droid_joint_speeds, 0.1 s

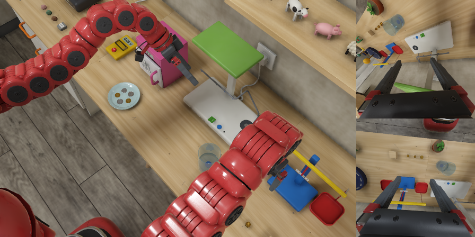R joints 70 33 -36 4 11 -36 5, 644 -299 283, 0 1 -100, 0 100 1, 80. L joints 57 22 -37 9 3 -32 -9, 725 69 282, 29 -49 -82, 40 84 -36, 80. Torso joints 731. Camera 303 -429 1152, 29 40 -87, 76 -65 -4

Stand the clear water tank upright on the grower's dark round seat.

[0.00, 0.00, -0.01, -0.01, -0.01, 0.01, 0.00, 0.00, -0.80, -0.45, 0.03, 0.50, -0.85, -0.24, -1.00, 0.00, 0.009]
